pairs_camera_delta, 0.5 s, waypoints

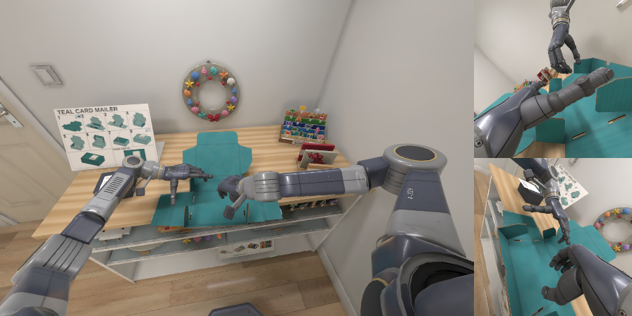R -30 154 598, -6 67 74, -71 -55 44, 41, tips 15 19 125, 21 75 126, 4 75 125, -13 76 121, -27 78 109. L -176 119 689, 46 60 65, -87 44 20, 83, tips 123 -19 41, 26 -139 101, 4 -95 125, -13 -91 122, -33 -91 108. Base. Camera 1430, 0 -74 -67

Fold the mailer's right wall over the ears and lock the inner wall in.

R: position x=-6 y=+43 z=-38 rotation rx=+2.2 ry=+23.3 rz=+24.4 grip=+1 thumb thumb_x=+0 thumb_y=-1 thumb_z=+0 index index_x=+0 index_y=+0 index_z=+0 middle middle_x=+0 middle_y=+0 middle_z=+0 ring ring_x=+0 ring_y=+0 ring_z=+0 | L: position x=+0 y=+0 z=+1 grip=+1 thumb thumb_x=+0 thumb_y=+0 thumb_z=+0 index index_x=+0 index_y=+0 index_z=+0 middle middle_x=+0 middle_y=+0 middle_z=+0 ring ring_x=+1 ring_y=+0 ring_z=+0 little little_x=+0 little_y=+0 little_z=+0 | base forward=+0 left=+0 turn_left=+0.0
